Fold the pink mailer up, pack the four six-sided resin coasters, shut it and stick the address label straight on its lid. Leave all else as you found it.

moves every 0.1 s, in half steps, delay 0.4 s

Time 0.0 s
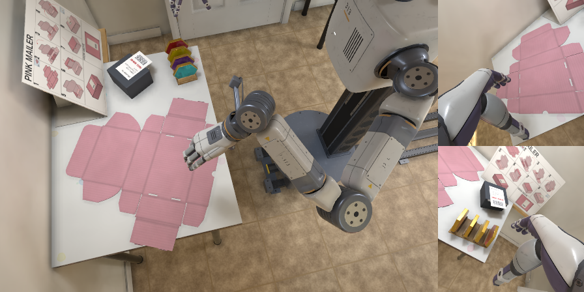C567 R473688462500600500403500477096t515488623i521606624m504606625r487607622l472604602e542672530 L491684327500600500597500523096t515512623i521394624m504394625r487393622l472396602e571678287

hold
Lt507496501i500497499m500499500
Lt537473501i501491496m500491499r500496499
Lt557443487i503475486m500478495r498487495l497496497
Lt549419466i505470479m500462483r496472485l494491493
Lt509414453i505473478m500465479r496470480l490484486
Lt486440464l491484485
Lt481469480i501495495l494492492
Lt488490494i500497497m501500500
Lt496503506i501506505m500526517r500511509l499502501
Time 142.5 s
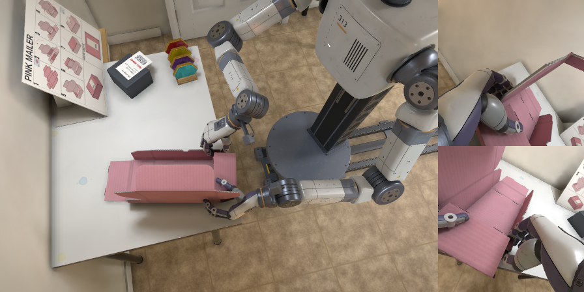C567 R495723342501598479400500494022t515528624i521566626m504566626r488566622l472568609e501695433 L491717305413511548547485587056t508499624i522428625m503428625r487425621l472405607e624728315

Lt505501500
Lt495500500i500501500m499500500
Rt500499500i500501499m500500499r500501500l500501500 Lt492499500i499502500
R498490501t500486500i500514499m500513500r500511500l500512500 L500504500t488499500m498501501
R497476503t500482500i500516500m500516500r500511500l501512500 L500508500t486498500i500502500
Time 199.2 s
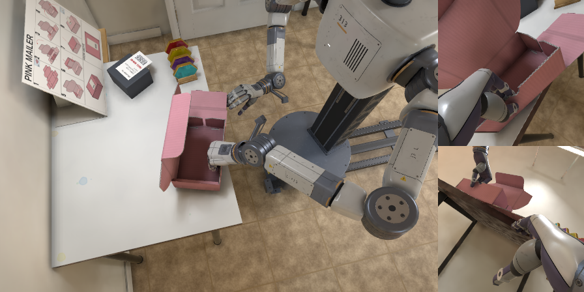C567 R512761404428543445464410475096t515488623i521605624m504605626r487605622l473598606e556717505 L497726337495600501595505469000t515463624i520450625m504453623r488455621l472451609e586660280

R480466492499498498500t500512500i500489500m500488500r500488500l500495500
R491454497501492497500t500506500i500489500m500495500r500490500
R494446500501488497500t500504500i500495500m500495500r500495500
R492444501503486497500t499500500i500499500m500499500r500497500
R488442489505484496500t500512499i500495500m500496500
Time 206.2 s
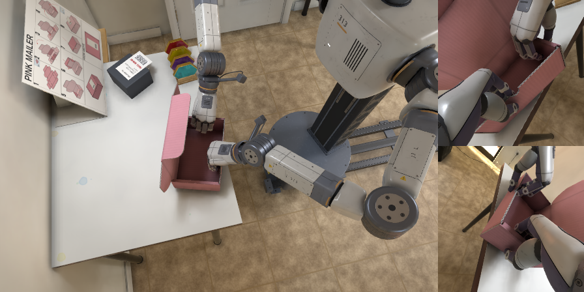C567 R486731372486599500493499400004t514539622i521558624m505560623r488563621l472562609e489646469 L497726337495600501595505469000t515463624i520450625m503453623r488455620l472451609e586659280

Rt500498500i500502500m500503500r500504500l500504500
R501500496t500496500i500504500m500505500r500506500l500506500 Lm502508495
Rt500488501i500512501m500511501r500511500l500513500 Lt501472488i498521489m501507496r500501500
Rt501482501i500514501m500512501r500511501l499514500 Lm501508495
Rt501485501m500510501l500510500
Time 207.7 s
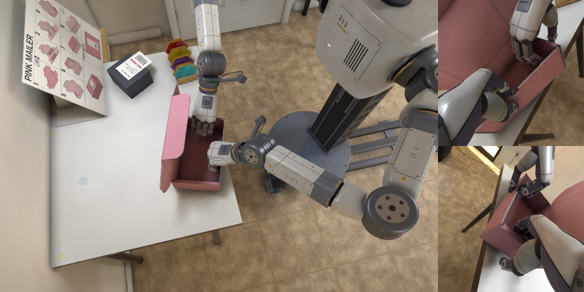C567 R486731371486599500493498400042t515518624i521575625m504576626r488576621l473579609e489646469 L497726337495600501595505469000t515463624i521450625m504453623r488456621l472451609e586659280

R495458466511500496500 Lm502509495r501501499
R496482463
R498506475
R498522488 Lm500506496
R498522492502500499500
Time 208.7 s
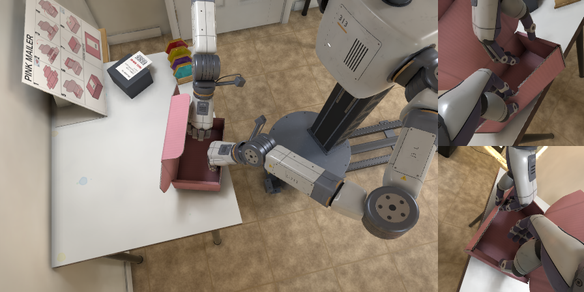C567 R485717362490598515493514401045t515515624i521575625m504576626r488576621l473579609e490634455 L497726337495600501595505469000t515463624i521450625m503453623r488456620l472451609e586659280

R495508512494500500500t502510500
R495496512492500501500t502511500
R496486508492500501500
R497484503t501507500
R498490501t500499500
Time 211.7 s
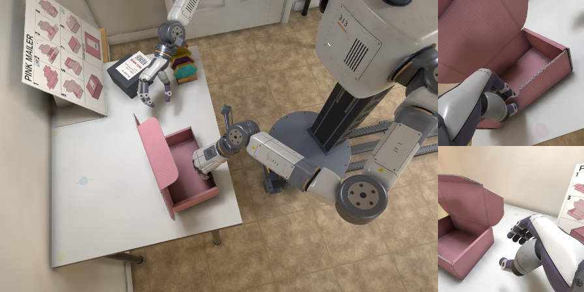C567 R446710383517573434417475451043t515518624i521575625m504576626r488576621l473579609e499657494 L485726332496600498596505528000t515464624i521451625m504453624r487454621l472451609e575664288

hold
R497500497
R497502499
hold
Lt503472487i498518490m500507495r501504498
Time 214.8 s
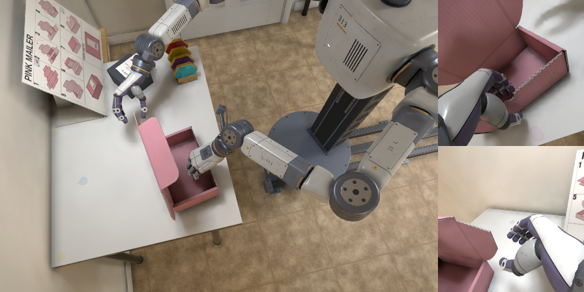C567 R429705365518566427407489466043t515518624i521575625m504576626r488576621l473579609e493673474 L483729334500600500596500527043t515482624i521424625m504424625r487424621l472422609e573665290

R501500497e516548478 L500502500
R512500492500504500500e514536485 L495510504501500496500
R529500480500508500500e511524496 L489524510505500488500
R541500476500508500500e508514506 L487534511503500484500
R545500483500506500500 L491536505502500487500
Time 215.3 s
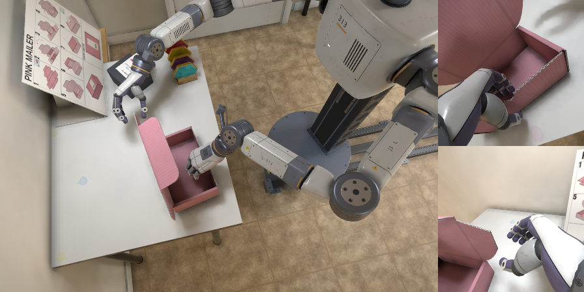C567 R429705365518566427407489466043t515518624i521575625m504576626r488576621l473579609e497686471 L483729334500600500596500527043t515482624i521424625m504424625r487424621l472422609e573665290

R548500499500504500500 L498526501502500493500
R556502516500502500500 Li500498501
R560510523500502500500 L504518501
R566514516500504500500 Lm501498501
R570514494500510500500 Li500497502
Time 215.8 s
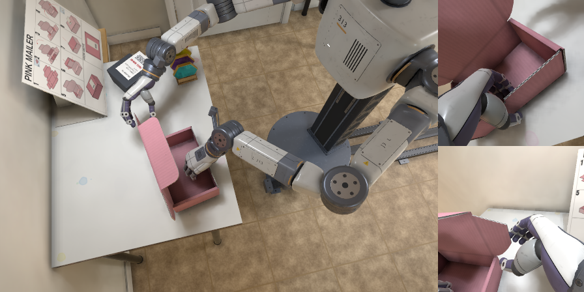C567 R437705361514566426405488472043t515518624i521575625m504576626r488576621l473579609e500692471 L481734335509600502596491527041t515482624i521426624m504426625r487424621l472422609e568667294

R570510469502516499500i500496500 Lm500497501
R557504450499520498500i500495500 Li501495502m500497501
R542500440499520498500i500494500 Li501495501
R524496439500520500500 Li501494501
R513496443500518500500i501494499
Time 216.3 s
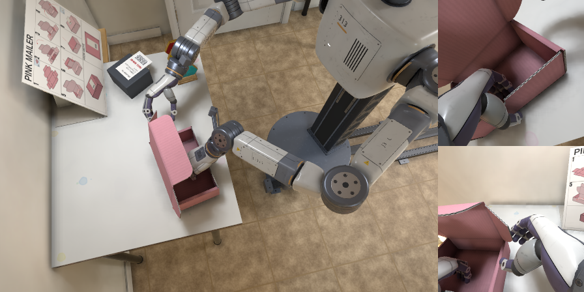C567 R452707364510566425404488476045t515518624i521579625m504576626r488576621l473579609e506698479 L481734335508600503596492527041t515482624i521427625m504426625r487424621l472422609e568668294

R497498478e499504471
R482502523502498499500 Li501493501
R463502560502488499500
R449502576500484500500i500502500 Li501492501
R438500562499484498500i500503501 Lm499499501
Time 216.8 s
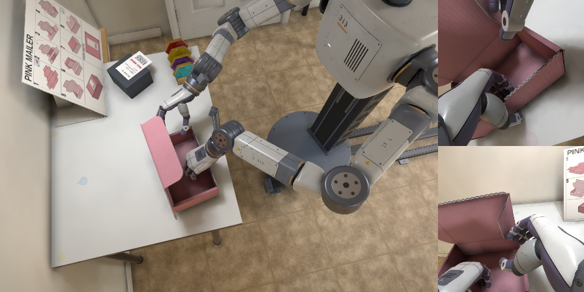C567 R461706351496565424401488495042t515518624i521574625m504576626r488576621l473579609e510709464 L481734335508600503596492527042t515482624i521426626m504424625r487424621l472422609e569668294

R438496537499486498500 Li501492500
R454496515i500502500
R477500506 Li502492500
Lm500500501
Li501492501
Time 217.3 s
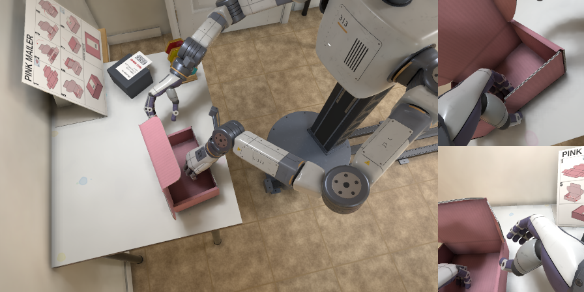C567 R453706364503566425402488486042t515518624i521573625m504576626r488576621l473579609e508701477 L481734336508600503596492527042t515482624i521426626m504423625r487424621l472422609e569667294

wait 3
R497506497
hold
Li500494501
hold
hold
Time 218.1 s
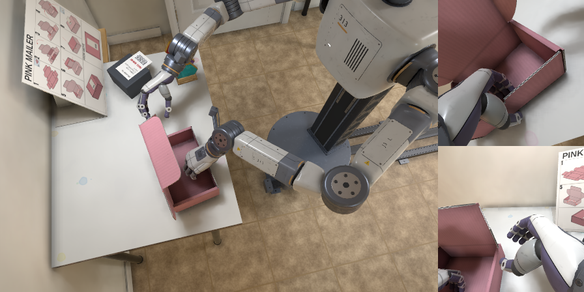C567 R447705367505566425402488483043t515518624i522575625m504576626r488576621l473579609e506698479 L481734336508600502596492527043t515482624i522424625m504424625r487424621l472422609e569667294

R506510519516496503500 L504506499499500498500
R516518541532490508500 L504490499499500503500i500494501
R518520555543478515500 L504464499i499495501
R519520557549468520500 L502436499i499501500
R516518556550462526500 L500414500i500505499m500501499e499450492
R517520551549460528500 L501406496503500501500i500506499
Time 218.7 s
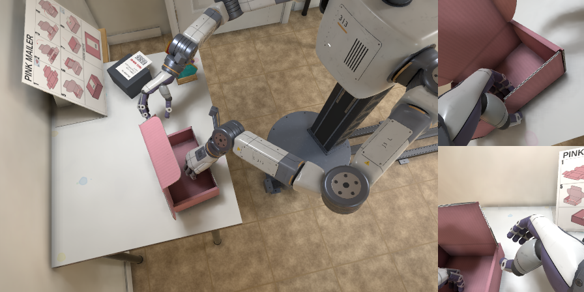C567 R448706368506568427402488481043t515518624i522575625m504576626r488576621l473579609e506697479 L481734336508600502596492527044t515482624i522423626m504423626r487424621l472422609e569667294

R515520546547462533500 L505408471511494507500
R519520544546464538500e498466526 L514420441521486514500
R524520543546472544500 L526446405528476522500
R526518542546482546500 L531472383531472526500
R529520539548494545500 L532492372532472527500e614526444
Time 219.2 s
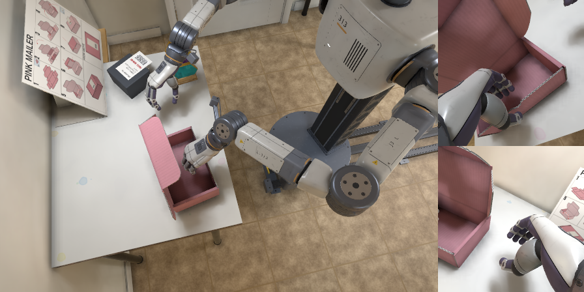C567 R452712383505593463414485451043t515518624i522575625m504576626r488576621l473579609e503686489 L482718335506600502596494527043t515482624i521423626m504425625r487424621l472422609e570659291

R528518535550504545500 L527498371533474529500e610522456
R530516532550516543500 L518504368533476531500
R528512529548524539500 L503506375534480533500
R526512521546528531500 L474508399533494531500
R523512518544530526500 L446506423533506529500e483552514
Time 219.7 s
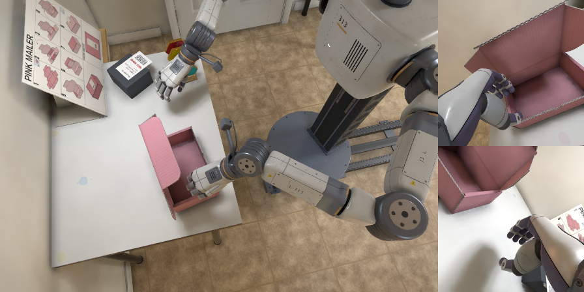C567 R457717395477597499432483428043t515518624i522575625m504576626r488576621l473579609e504681493 L486705315488597522590501543043t515482624i521424625m504425625r487424621l472422609e592660277

R515510514535526518500 L438502446525510525500e459562524
R509508510523520512500 L460504469516506516500
R506504504515514506500 L483500487506504506500
R508502504512510505500 L494496494501502504500
R506502504510508505500 L492498494503502503500
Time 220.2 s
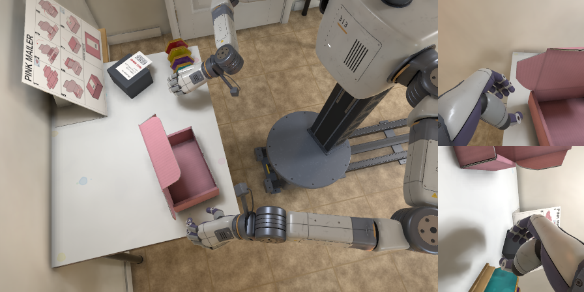C567 R463719404451576544425490434043t515518624i521575625m504576626r488576621l473579609e501688480 L484705287460579547582509556043t515482624i521424625m504425625r487424621l472422609e605669273

R504504505510508505500 L489500493503502503500
R501504504512508505500 L489502493503502501500
R504500492510506505500e506522475 L489500493503502501500
R506496479506502506500e549586469 L491498492503504501500
R506502498510508505500e599642468 L491498492503504503500
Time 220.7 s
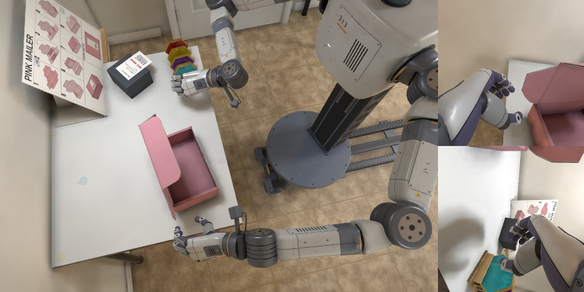C567 R466720407453561564417494445043t515518624i522575625m504576626r488576621l473579609e499691472 L476705280455569557584511553043t515482624i521424625m504425625r487424621l472422609e600676277

R504516532525524506500e615640458 L494500496
R506522544541536510500e606606444
R502526539539530510500e579568459
R497528537528518508500e554542491
R493520530e526520510
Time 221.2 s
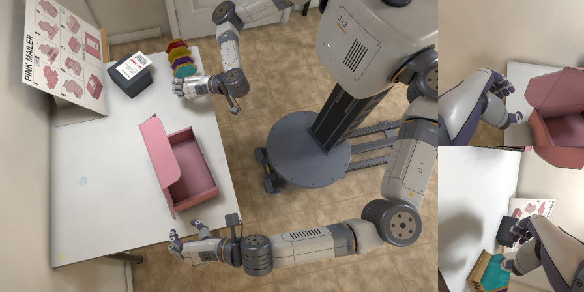C567 R467720405455554571414495449043t515518624i521575625m504576626r488576621l473579609e508707465 L473704278455566560585512551043t515482624i521424625m504425625r487424621l472422609e596677279

R496510514
hold
hold
hold
hold
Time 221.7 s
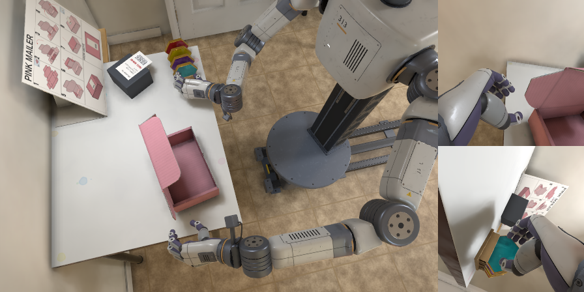C567 R467725416469531590406500467043t515518624i522575625m504576626r488576621l473579609e526724458 L473705278455566560585512551043t515482624i521424625m504425625r487424621l472422609e596678279

R501498502
R501496502
hold
hold
hold
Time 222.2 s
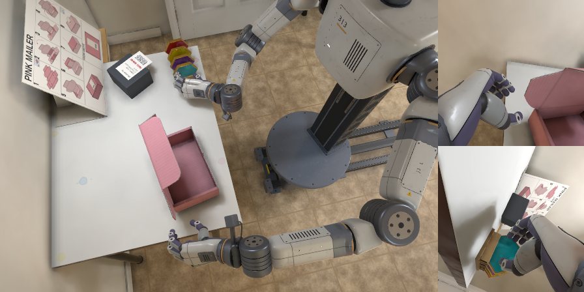C567 R467725417469531590406500467043t515518624i521575625m504576626r488576621l473579609e526724458 L473705278455566560585512551043t515482624i521424625m504425625r487424621l472422609e596678279

Rt500499501i500502501m500501500
Rt500492501i500510502m500506500r500493498l500498500
Rt500482501i501519502m501516501r501474485l503482496
Rt500475499i502525499m502524501r501465465l505467481
Rt500478497i502517497m502523499r501475456l506465460
Ri501510497m501515498r501490466l504481458
Rr500499481l501495475
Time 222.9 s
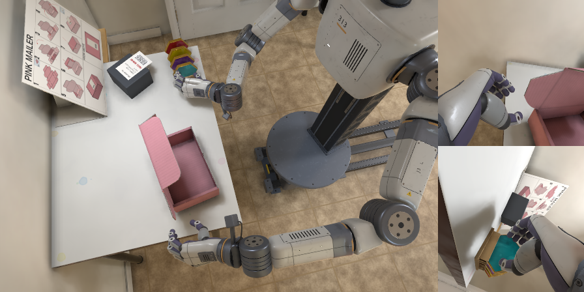C567 R467725417469531590406500467048t515515625i522579626m504578626r488575621l473578609e526724459 L473705278455566560585512551043t515482624i521424625m504425625r487424621l472422609e596678279

Rr501500492
Rr500501496l500500498
Rr501500498l500500498
Rr500500499
Rl501500498
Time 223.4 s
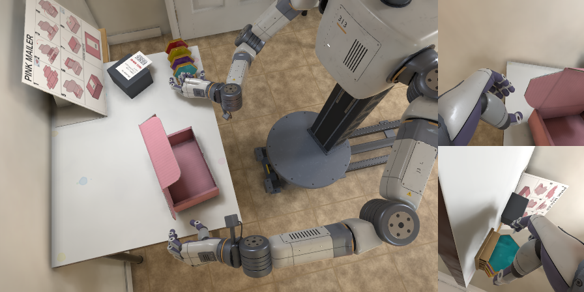C567 R467725417469531590406500467096t515488623i524604624m506605625r490540572l479538566e526724459 L473705278455566560585512551043t515482624i521424625m504425625r487424621l472422609e596678279

hold
hold
Rl500500499
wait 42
R497508516e516508511
R491514530e530516520
R489512537e535518522 L500500500
R489504531e528514516
R493500517e518508509
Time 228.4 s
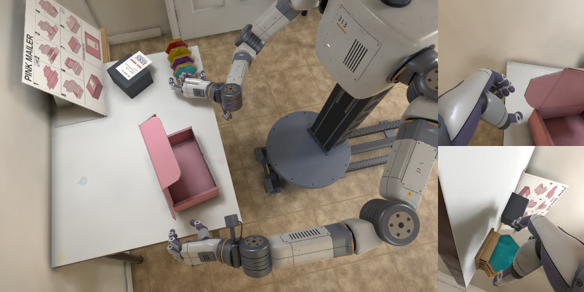C567 R467725417469531590406500467096t515487623i524605624m506606625r490540566l479539560e526724459 L473705278455566560585512551043t515482624i521424625m504425625r487424621l472422609e596678279

hold
R500500500
hold
hold
hold
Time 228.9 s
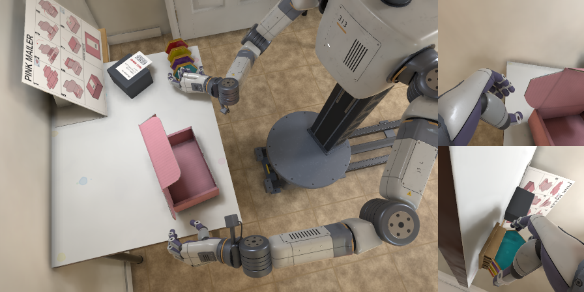C567 R465727424469531590406500467096t515487623i524605624m506606625r490540566l479539560e533727463 L473704278455566560585512551043t515482624i521424625m504425625r487424621l472422609e596678279

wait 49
Rt500511502i500491501m500494500
hold
Rt500509501i500492501m500494500
Rt500501500i500499500m500494500
Rt500505501i500496501m500498501r500500499
Rt500511502i500493501m500496501r500500498l500501498
Rt500518502i500491501m500494500r500500497l501500497
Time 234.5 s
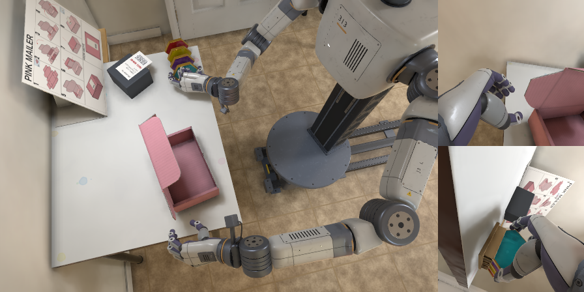C567 R465727424469531590406500467090t515495624i524598625m506602625r490540566l479539560e533727463 L473705278455566560585512551043t515482624i521424625m504425625r487424621l472422609e596678279

Rt500518502m500493500r500500497l501500497
Ri499491501m500493500r500500497l501500497
Rr500500497
Rt501516501r500500497l500500498
Rr500500497l500500498
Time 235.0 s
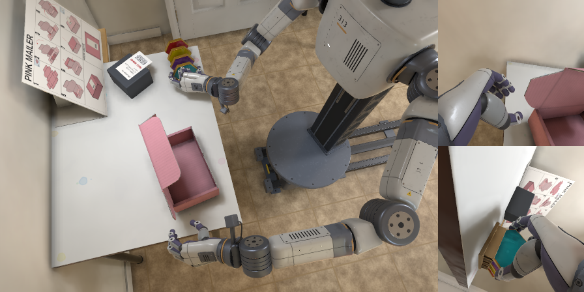C567 R465727424469531590406500467087t515496624i524597625m506600625r490540564l479539557e533727463 L473705278455566560585512551043t515482624i521424625m504425625r487424621l472422609e596678279

hold
Rr500501497l500501498
R500488500e504504494
R501464497e514510479
R499444492491496499500t501516502r500501499l500501499e524516465
R495440485475488494500e529516459
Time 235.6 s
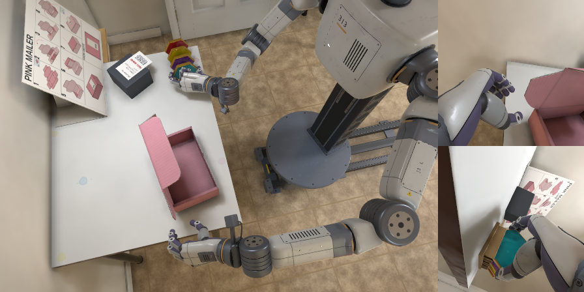C567 R465727424469531590406500467086t515497624i524597625m506600625r490540559l479539554e533727463 L473705278455566560585512551043t515482624i521424625m504425625r487424621l472422609e596678279

R491446478458480488500e518510465
R485456467444474484500i498491501r499501499l500501499
R485466454439474480500e487494473
R488474439436478479500e472486473
R495476420434488477500e459478471
